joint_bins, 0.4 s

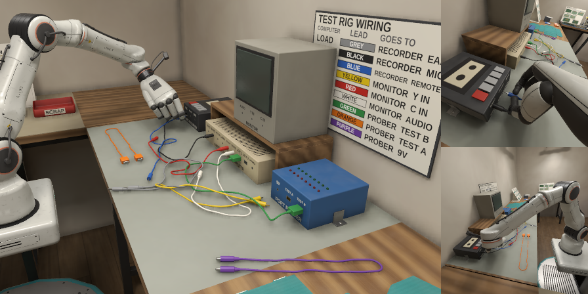R joints -35 27 87 -71 90 121, 670 214 33, 42 2 -91, 3 -100 -1, 0, tips 24 54 154, 26 79 157, 9 65 88, -14 61 79, -32 60 71. Torso joints 355. Base. Camera 223 -1093 519, 39 83 -40, 90 -43 0

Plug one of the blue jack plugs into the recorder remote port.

131 134 116 133 139 109 0 128 128 128 128 128 128 128 128 128 128 128 128 128 128 128 128 128 128 128
